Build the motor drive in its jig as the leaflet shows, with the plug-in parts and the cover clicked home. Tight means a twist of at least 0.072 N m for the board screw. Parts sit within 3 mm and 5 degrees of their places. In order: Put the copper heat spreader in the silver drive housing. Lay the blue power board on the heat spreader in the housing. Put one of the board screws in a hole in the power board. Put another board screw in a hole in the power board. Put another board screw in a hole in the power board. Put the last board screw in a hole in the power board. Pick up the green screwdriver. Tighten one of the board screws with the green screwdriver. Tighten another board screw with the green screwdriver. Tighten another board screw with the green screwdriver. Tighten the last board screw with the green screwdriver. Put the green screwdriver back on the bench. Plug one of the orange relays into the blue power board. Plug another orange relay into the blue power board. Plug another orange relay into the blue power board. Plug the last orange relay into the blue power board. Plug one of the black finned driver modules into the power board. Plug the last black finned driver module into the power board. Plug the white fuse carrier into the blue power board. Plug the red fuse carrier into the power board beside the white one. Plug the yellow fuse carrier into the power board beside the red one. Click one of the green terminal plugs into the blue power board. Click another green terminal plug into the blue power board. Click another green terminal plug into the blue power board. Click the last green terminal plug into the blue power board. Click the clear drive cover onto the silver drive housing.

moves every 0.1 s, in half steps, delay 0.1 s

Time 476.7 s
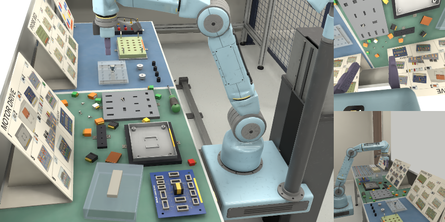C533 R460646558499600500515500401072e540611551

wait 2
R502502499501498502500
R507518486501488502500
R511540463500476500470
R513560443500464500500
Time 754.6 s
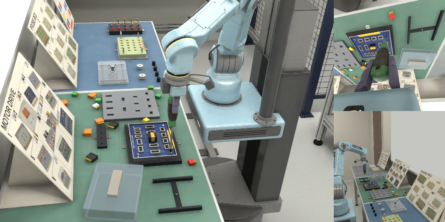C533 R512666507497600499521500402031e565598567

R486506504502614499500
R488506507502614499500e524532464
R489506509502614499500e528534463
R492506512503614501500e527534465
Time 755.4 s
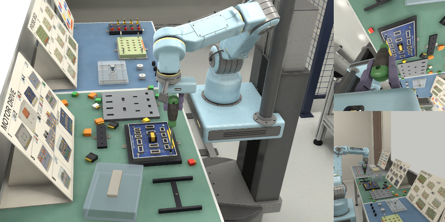C533 R507666510501600502400501504031e575611553

R505506513502612499500
R506504508500580500500
R504504505501536502500
hold
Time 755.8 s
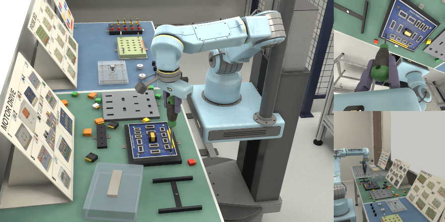C533 R508666512503600500430502572031e580619547

hold
R499496498500494500500
R499488498500484500500
R498486496500470500500
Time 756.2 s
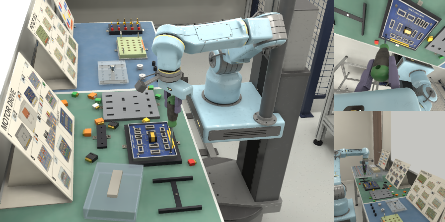C533 R508666512503600501431501573031e581619547

R498494494500454500500
R496500491500430500500
R496500491500408500500e478470524
R497498488500398500500e477468527
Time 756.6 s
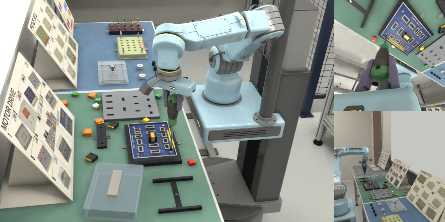C533 R507665511502600502410501544031e578614550

R501498487500396500500e475466528
R504498488500396500500e475468530
R506500489500394500500e475470530
R509500490500396500500e477472529
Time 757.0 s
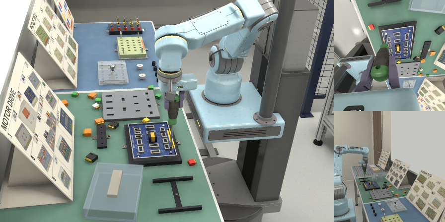C533 R507664509500600503403500477031e572607556

R511498491500396500500e479474528
R512498493500396500500e479476528
R511500495500398500500e479478528
R513500499500396500500e480478530
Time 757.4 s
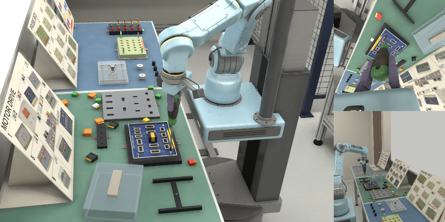C533 R509664507497600502457500410031e568601563

R514498503500396500500e482478529
R513498505500396500500
R511500506500396500500
R509500507500396500500
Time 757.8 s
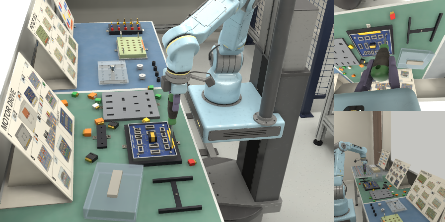C533 R512664507497600499526500403031e564596570

R508498510500396500500
R507498512500398500500
R504500514500396500500e483488522
R501500513500394500500
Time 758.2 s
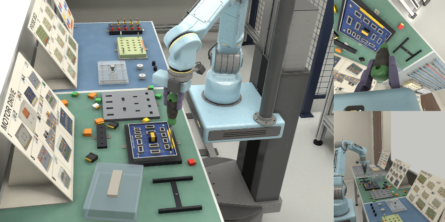C533 R514664509498600497591501459031e558593576

R498500512500398500500
R496500512498398501500
R496498510498400501500
R495498509500420500500
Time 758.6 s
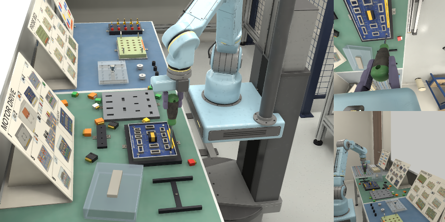C533 R514665512500600497593501536031e554591580

R494500507500438500500
R497500503500466500500
hold
hold
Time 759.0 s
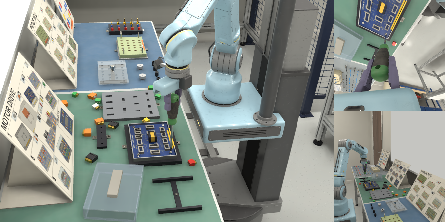C533 R513664513501600497567501574031e550590582

hold
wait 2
R500502500
R500504500
R500506500
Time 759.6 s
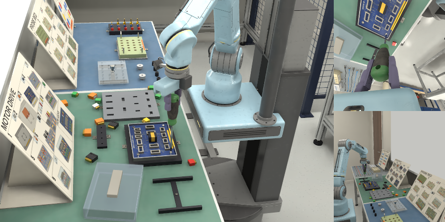C533 R513665513501600497567501575031e550590582

R500508500e506502493
R500510500500506500500
R503506497500542500500
R506504493500580500500
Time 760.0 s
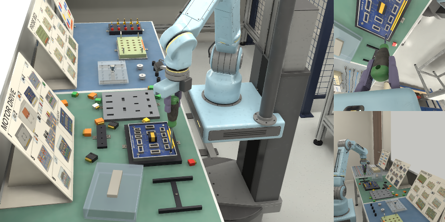C533 R513666513501600497568501573031e551591581

R506504489500596500500
R505504487500602500500
R501504487500604500500e527510476
R499504487500606500500
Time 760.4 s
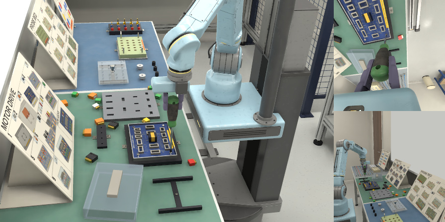C533 R514666511499600496600501505031e555591579

R496506486501606502500
R495506487502608499500
R491506489502606499500
R490504491500604500500e525520466
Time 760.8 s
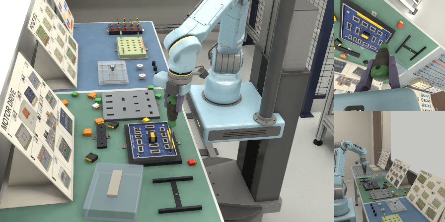C533 R513666508497600498573500432031e560594574

R489506494501606502500
R489506494503608501500
R486506497502608499500
R485506500500608500500
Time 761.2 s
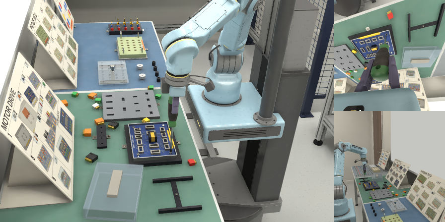C533 R511666506497600500502500400031e565598567

R486506504500606500500e525528466
R487506505502604499500
R490506508503608501500
R491506510501606502500
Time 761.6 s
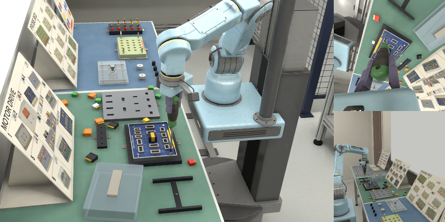C533 R508666507499600502430501428031e569603560

R492506512500608500500
R495506513502608499500e527536467
R499506513503606501500e531540465
R503506512503606501500e531540465
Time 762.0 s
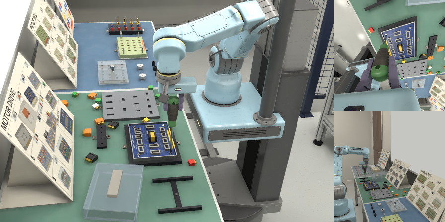C533 R507666509501600502400501492031e574609554

R504506514500606500500e529542466
R505506513500606500500
R505504507501570502500
R503504501503530501500
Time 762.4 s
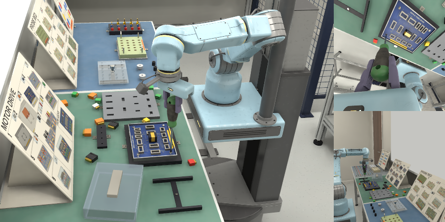C533 R508666512503600501428502570031e580618547

hold
hold
R500496500500492500500
R500488500500484500500
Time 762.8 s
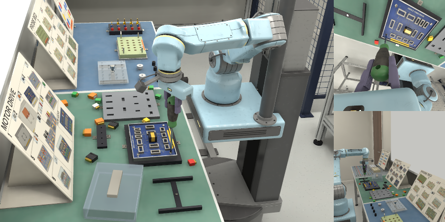C533 R508666512503600501432501573031e581620546

R497486499500472500500
R496494495500456500500
R496500491500430500500
R497498488500406500500
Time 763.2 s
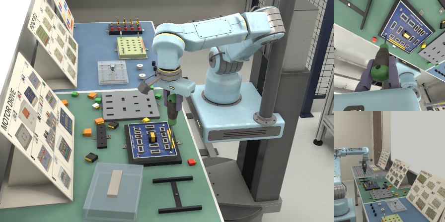C533 R508665512502600502414501552031e579616549

R497498488500398500500
R501500487499398498500
R505500487499396498500e477472527
R506498489500398500500e480474525
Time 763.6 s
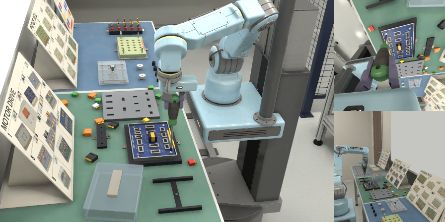C533 R507665509500600503403501477031e573608555

R509498490500396500500e479474528
R508498492500396500500e479474528
R510500494500394500500e479476528
R514500496500396500500e480476530
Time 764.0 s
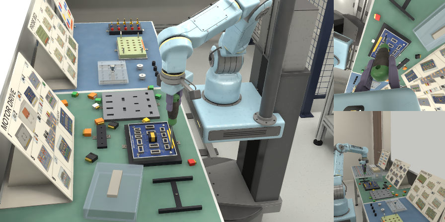C533 R509664507498600502440500420031e569602561

R513498499500398500500e482478529
R512498502500396500500e482478529
R512500504500396500500e480480530
R513500505500396500500e480482530
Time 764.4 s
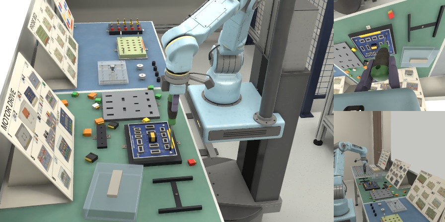C533 R512665507497600500526501403031e564597568

R510498509500396500500e479482528
R506498510500396500500e479482528
R506500510500398500500e478486526
R505500511500396500500e478488526
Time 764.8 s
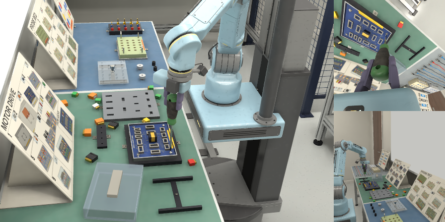C533 R514664509497600497587501450031e560593574

R501498513500396500500e479490524
R499498513500396500500e479490522
R496500512500398500500e479492517
R494500511500402500500e480494515
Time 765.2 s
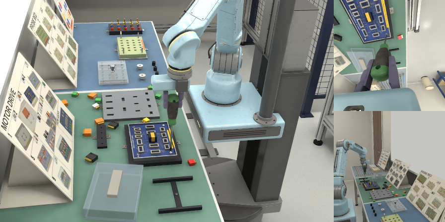C533 R514665511500600497596501527031e555591579

R495500509498420501500
R496500506498438501500
R497500503500466500500
hold
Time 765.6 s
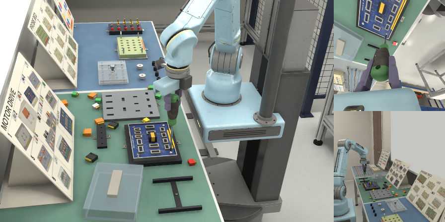C533 R513665513501600497568502573031e551590582

hold
R500500500500500500500
hold
R500504500
R500508500
R500510500
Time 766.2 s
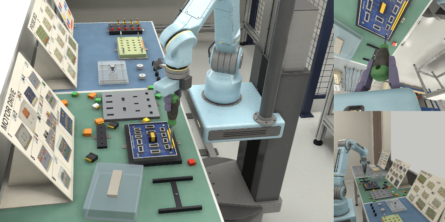C533 R513665513501600497567502575031e551590582

R500508500500506500500
R503506497500542500500
R505504491500580500500
R506504489501596502500
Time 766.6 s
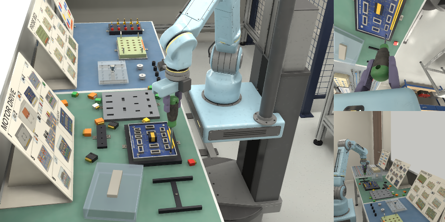C533 R513666513501600497581501559031e551590581

R505504487501602502500e528508480
R502504488500604500500e529510477
R499504487500606500500
R496506486501608502500
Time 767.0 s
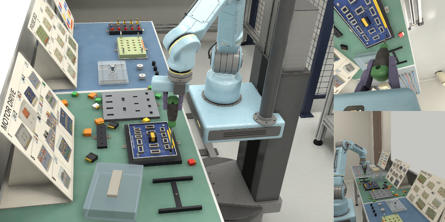C533 R514666510499600496599501486031e556592578

R495506487501608502500
R491506489501608502500
R490506491500606500500e525520466
R488506492502608499500
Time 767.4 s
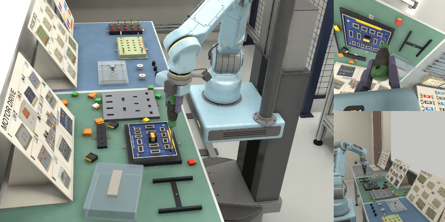C533 R513666507497600498558500419031e561594572

R487506495503606501500
R487506499501606502500
R487506501501608502500
R486506504503606501500e525528466
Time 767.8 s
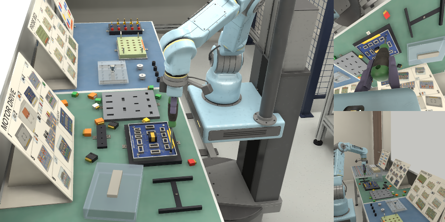C533 R510666507497600500482500402031e565599566

R487506505502608499500e526532463
R489506509501608502500e527530465
R491506510503606501500e526530468
R494506511503608501500e526532468
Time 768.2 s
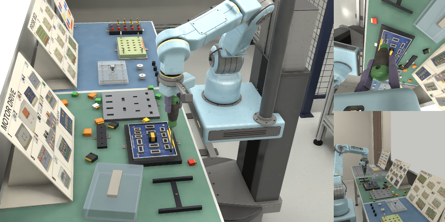C533 R508666508499600502423500436031e570604559

R496506512503606501500e528534469
R499506513501606502500e530536468
R502506514501606502500e530538468
R505506513503606501500e531544465
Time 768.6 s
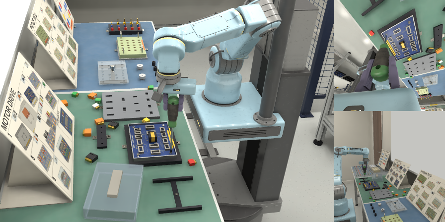C533 R507666511502600502402501521031e575611553

R506506510503604501500
R505504507503570501500
R503504503501528502500
hold
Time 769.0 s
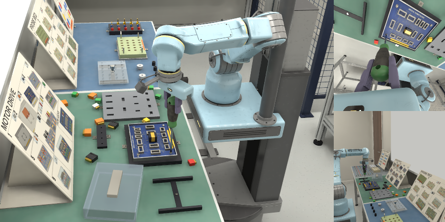C533 R508666512503600501431501572031e580619547

hold
R499496498500494500500
R499488498500484500500
R497486499500472500500
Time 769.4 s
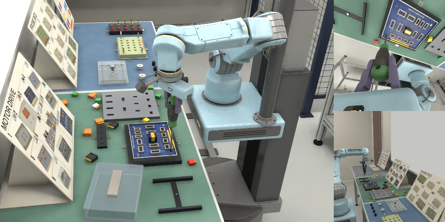C533 R508666512502600501430501571031e581619547

R496494495500456500500
R496498491500430500500
R497498488500406500500
R498498490500398500500
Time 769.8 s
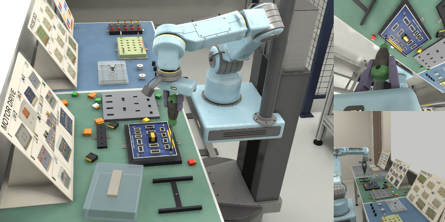C533 R507665511501600502407500536031e578614550

R501500487500396500500
R505500487499394498500
R506498489499394498500e477474527
R507498491500394500500
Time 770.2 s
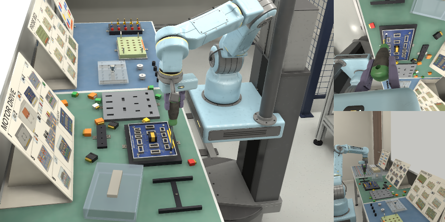C533 R508665508499600503409501458031e572606557

R509500490500396500500
R510498494500396500500
R511498495500396500500
R513498499500396500500
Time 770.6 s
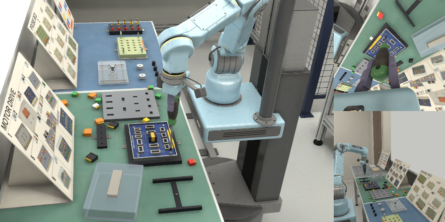C533 R510664507497600501467500406031e567601563

R512500502500398500500e485480526
R512500504500398500500e487482525
R513500505500398500500e483482527
R510500509500396500500e480482530
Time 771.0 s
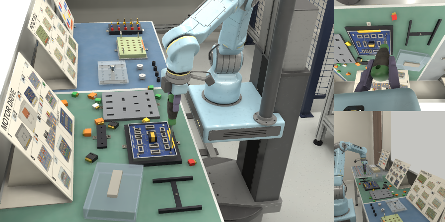C533 R512665507497600499543501410031e563596570

R508498510500394500500e480484530
R506498510500394500500e481486527
R503500512500396500500
R501500513500396500500
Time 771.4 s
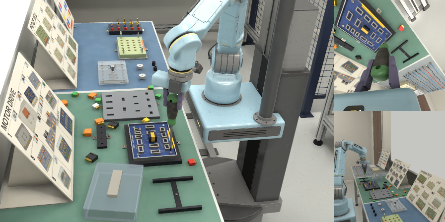C533 R514665509498600497595501468031e558593576

R499498513500396500500
R496498512498400501500
R496500510498404501500
R495500509500418500500e486498508
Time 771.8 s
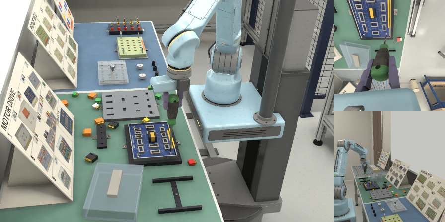C533 R513665512500600496590502544031e553591581

R496500506500438500500e493500503
R496500502500466500500
hold
R500500500
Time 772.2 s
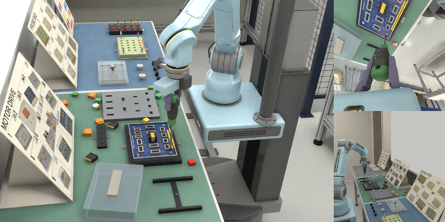C533 R513665513501600497567502574031e551590582

R501500502500500500500
hold
hold
R500502500
R500504500
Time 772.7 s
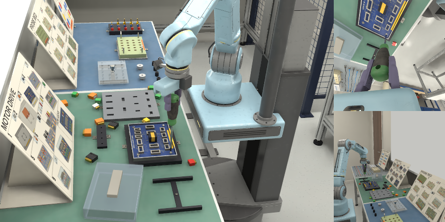C533 R513665513501600497567502574031e551590582

R500506500
R500508500
R499510498500504500500
R502506495500538500500
